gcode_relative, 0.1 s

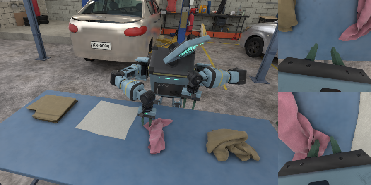R 575 -114 842, -1 0 -100, 1 -100 0, 36. L 487 140 963, -1 0 -100, -20 -98 0, 44. Base. Camera 1420 2 1588, -84 -17 -51, -21 98 2

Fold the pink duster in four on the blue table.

T1 G91 G1 X0.1 Y0.0 Z-1.2
T2 G91 G1 X0.2 Y-9.3 Z-7.9 A0.0 B0.0 C4.2 S44.2
